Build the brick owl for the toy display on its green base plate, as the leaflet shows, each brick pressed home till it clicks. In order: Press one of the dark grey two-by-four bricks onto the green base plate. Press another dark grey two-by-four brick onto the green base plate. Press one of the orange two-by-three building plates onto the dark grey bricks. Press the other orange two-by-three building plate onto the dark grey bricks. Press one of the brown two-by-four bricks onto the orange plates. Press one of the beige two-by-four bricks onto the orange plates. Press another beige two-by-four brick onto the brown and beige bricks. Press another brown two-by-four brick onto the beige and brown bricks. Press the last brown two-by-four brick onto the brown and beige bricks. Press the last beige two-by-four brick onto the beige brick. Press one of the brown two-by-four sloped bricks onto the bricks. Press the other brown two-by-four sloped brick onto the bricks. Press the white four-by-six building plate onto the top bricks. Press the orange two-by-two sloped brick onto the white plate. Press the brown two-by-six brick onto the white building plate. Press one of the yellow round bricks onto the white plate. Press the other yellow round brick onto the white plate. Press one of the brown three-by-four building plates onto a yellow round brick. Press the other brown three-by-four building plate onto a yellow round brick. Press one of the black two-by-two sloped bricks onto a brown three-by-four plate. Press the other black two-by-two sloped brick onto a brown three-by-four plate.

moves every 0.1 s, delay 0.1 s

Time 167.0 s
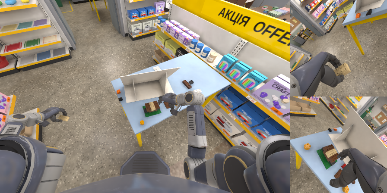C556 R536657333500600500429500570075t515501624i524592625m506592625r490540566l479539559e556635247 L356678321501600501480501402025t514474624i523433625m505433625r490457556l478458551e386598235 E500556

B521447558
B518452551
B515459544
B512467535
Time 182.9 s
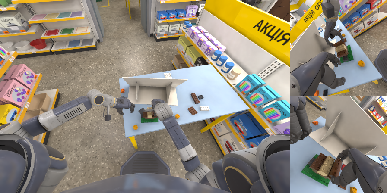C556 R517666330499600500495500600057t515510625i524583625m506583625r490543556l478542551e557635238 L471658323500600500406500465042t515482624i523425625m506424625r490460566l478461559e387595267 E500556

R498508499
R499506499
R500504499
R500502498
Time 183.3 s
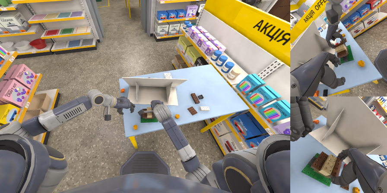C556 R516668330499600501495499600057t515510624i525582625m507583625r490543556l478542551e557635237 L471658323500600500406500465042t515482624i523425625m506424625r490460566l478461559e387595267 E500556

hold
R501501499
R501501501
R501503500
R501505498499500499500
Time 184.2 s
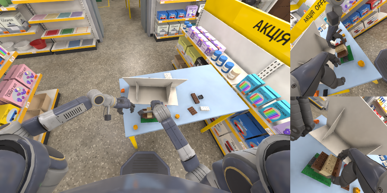C556 R516670330500600501495499600057t515510624i525582625m507583625r490543556l478542551e557635238 L471658323500600500406500465042t515482624i523425625m506424625r490460566l478461559e388595268 E500556

hold
hold
R501511496t503530495i498485498m499486497 L490502500500507500500t500505500i500495500m500496500
R501507496t501510500i499495500m500495500 L478505499500514500500t500513500i500486500m500487500
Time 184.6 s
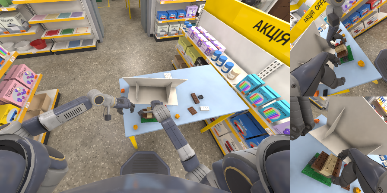C556 R516670331500600500496500600057t514510624i525582625m507583625r490543556l478542551e557635239 L471658323500600500406500467042t515482624i523425625m506424625r490460566l478461559e387595268 E500556

R501503497499500500500t500499500i500501500m500501500 L468508498500519500500t500517500i500482500m500483500
R501500498500500500500t500498500i500502500m500502500 L461510497500524500500
R501499498t500497500i500503500m500503500 L455511496501528500500t500507500
R501496498t500496500i500504500m500503500 L454511496501530500500e499494506
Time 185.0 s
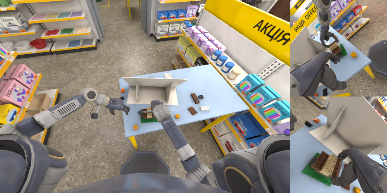C556 R516670330500600500496500600062t514508624i524585625m507585625r490543556l478542551e557635238 L455662322500600500400500498076t515498624i524407625m506407625r490460566l478461559e386594264 E500556

R501489499t501491500i500509500m500509500r500498504l500498504 L457511497500528501500e501492513
R501481500t501494500i500507500r500499504l500499503 L461509498500525501500m500500501e502493513
R501474500t501497500i499503500m500504500r500498507l501498506 L469507498500520500500e502495511
R501470499t500501500m499499500l500500503 L478506498500515500500e502496509
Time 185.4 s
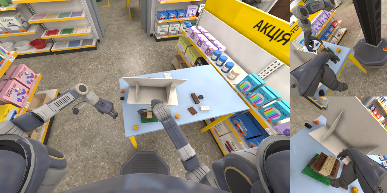C556 R516664330500600500496500600078t515501624i524593625m507594625r490541559l478541554e557635240 L436667321501600500407501537078t515500624i523406625m506406625r490460566l478461559e386591268 E500556

R501473498r500500504l500500503 L489503498500508501500
R501480498i500499500r500500502l500500502
R501490499r500500502
hold
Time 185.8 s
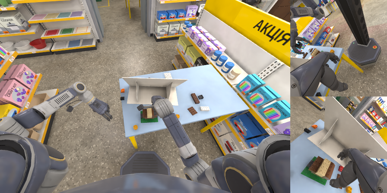C556 R516654330500600500495500600075t515502624i524592625m506592625r490541564l478540558e556635243 L432668320501600500412501547078t515500624i523406625m506407626r490460566l478461559e386591269 E500556

Rr500500502l501500501
hold
R501499499l500499501
Rl500499501 B499504496
B497511489
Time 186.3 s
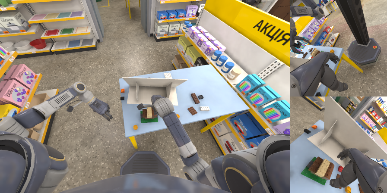C556 R516653330500600500495500600075t515502624i524592625m506592625r490540566l479539559e555635243 L432668321500600500411500547078t515500624i523406625m506407626r490460566l478461559e386591270 E500556

B495518481
B493526475
B492533468
L498500499 B491539461
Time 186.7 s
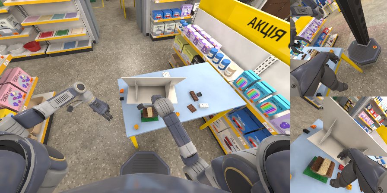C556 R515653329500600500495500600075t515502624i524592625m506592625r490540566l479539560e553635242 L432668320500600500411500547078t515500624i523406625m506407626r490460566l478461559e384591270 E500556

B490545455
B488550450
B488554446
B487557442
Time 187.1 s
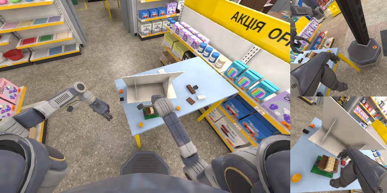C556 R516653330500600500495500600075t515502624i524592625m506592625r490540566l479539560e553635242 L432668321500600500411500547078t515500624i523406625m506407626r490460566l478461559e383591271 E500556

B487561439
B486563437
B486565436
B486565436
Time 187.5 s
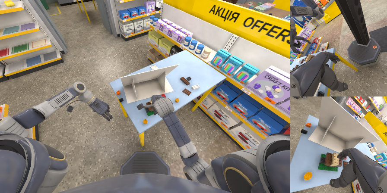C557 R514654327499600499496501600075t515502624i524592625m506592625r490540566l479539560e548635236 L430668317499600499412500547078t515500624i523406625m506407626r490460566l478461559e378591265 E500556

B486563438
R494499495501500500500 B486561439
B487558442
B488555445
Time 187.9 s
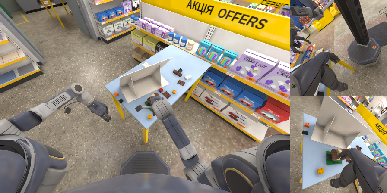C556 R515652329500600501495499600075t515502624i524592625m506592625r490540566l479539560e555635243 L432667321501600501411500546078t515500624i523406625m506407626r490460566l478461559e385591273 E500556

B490550449
B490546451
B490541458
B491534467
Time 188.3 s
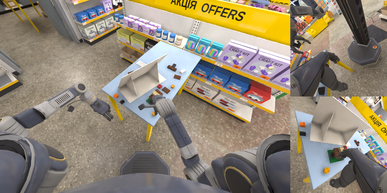C557 R519654326500600499496501600075t515502624i524592625m506592625r490540566l479539560e561635235 L436669317501600498412502547078t515500624i523406625m506407626r490460566l478461559e391590262 E500556

B492526474
B494519481
B498512488
B500506495
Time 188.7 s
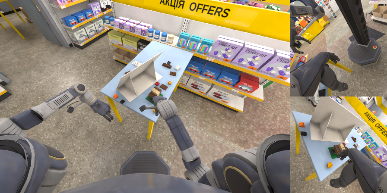C556 R520653327499600500496500600075t515502624i524592625m506592625r490540566l479539560e560635238 L436668318500600500411500547078t515500624i523406625m506407626r490460566l478461559e389590267 E500556

B501502498
B500503497
B499507493
B498511490
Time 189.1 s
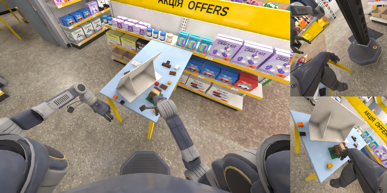C557 R519653326499600500496500600075t515502624i524592625m506592625r490540566l479539560e559635236 L435667317500600500412500547078t515500624i523406625m506407626r490460566l478461559e387590265 E500556

B498514488
B499517485
B499519482
B498522479
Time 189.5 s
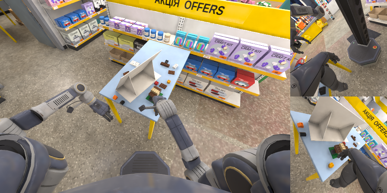C557 R519653326500600500496500600075t515502624i524592625m506592625r490540566l479539560e559635236 L435668317500600500411500546078t515500624i523406625m506407626r490460566l478461559e388590265 E500556

B497525477
B497527474
B498530471
B498533469
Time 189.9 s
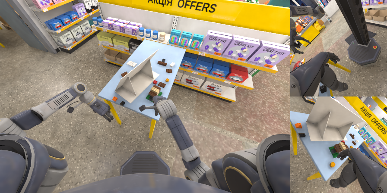C556 R519653326499600500496500600075t515502624i524592625m506592625r490540566l479539560e558635236 L435668317500600500411500547078t515500624i523406625m506407626r490460566l478461559e387590266 E500556

B496535467
B496537465
B497541462
B498544459
